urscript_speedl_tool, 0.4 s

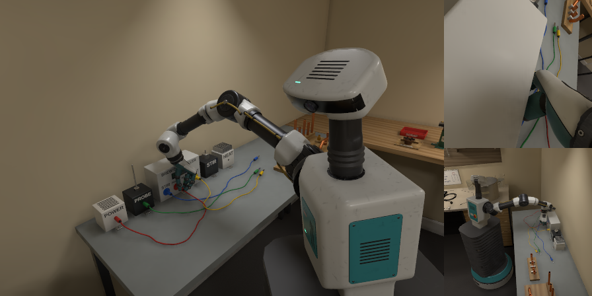R -191 614 997, -20 95 -23, 79 29 53, 6, tips 13 33 124, 26 54 126, 6 55 125, -10 43 56, -22 42 51. Base. Camera 661, -2 40 92, 100 4 0

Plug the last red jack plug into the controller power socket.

speedl(in_tool([0.039, -0.009, -0.005, 0.00, 0.00, 0.00]), a=5)
rq_move(255)
set_thumb([-0.001, 0.002, -0.003])
set_index([0.000, 0.000, 0.000])
set_middle([0.001, -0.002, -0.002])
set_ring([0.000, 0.000, 0.000])
set_little([0.000, 0.000, 0.000])
set_base([-0.001, 0.001, -0.001])
